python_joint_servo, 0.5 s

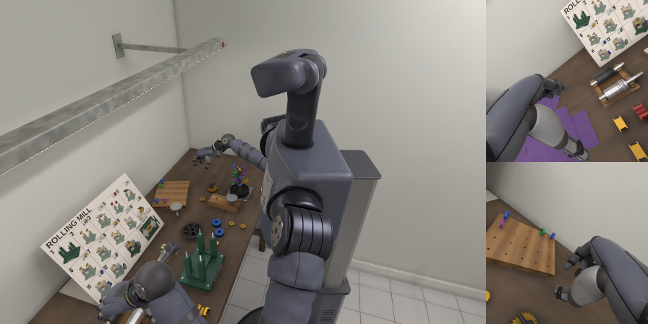R joints -14 29 45 92 56 -56 -30, 404 -602 141, 25 -1 -97, 95 -22 24, 16, tips 16 25 125, 15 69 125, 6 43 74, -10 41 66, -21 39 59. L joints 16 42 -10 131 43 -91 19, 455 239 289, 0 0 -100, -95 30 0, 96, tips 15 12 123, 21 -106 124, 4 -106 125, -13 -107 122, -28 -104 102. Torso joints 843. Base. Camera 190 622 981, -1 -84 -55, -100 0 1
right.servo_j([-0.240, 0.500, 0.779, 1.598, 0.985, -0.974, -0.526])
right.gripper.move(0.016)
right.move_thumb(0.016, 0.025, 0.125)
right.move_index(0.015, 0.069, 0.125)
right.move_middle(0.006, 0.043, 0.074)
right.move_ring(-0.010, 0.041, 0.066)
right.move_little(-0.021, 0.039, 0.059)
left.servo_j([0.271, 0.728, -0.171, 2.290, 0.746, -1.597, 0.335])
left.gripper.move(0.096)
left.move_thumb(0.015, 0.012, 0.123)
left.move_index(0.021, -0.106, 0.124)
left.move_middle(0.004, -0.106, 0.125)
left.move_ring(-0.013, -0.107, 0.122)
left.move_little(-0.028, -0.104, 0.102)
torso.move(0.843)
base.move(0.000, 0.000, 0.000)

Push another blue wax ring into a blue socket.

right.servo_j([0.045, 0.483, 0.525, 1.336, 0.746, -0.703, -0.624])
right.move_index(0.015, 0.068, 0.126)
right.move_middle(0.006, 0.044, 0.074)
right.move_little(-0.021, 0.038, 0.059)
left.servo_j([0.270, 0.728, -0.171, 2.290, 0.746, -1.596, 0.335])
